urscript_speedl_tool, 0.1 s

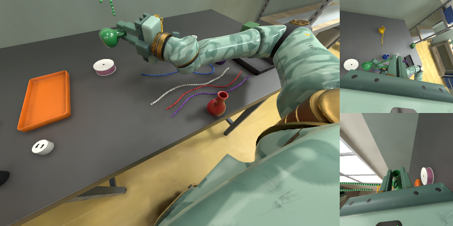R -138 148 393, -87 -9 49, 0 98 18, 22. L -149 -88 355, 46 58 67, 87 -46 -20, 4. Camera 270, 0 83 55, 100 0 0

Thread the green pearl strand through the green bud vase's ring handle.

speedl(in_tool([0.000, 0.000, 0.000, 0.00, 0.00, 0.00]), a=5) # right
rq_move(254) # right
speedl(in_tool([0.000, 0.000, 0.000, 0.00, 0.00, 0.00]), a=5) # left
rq_move(255) # left
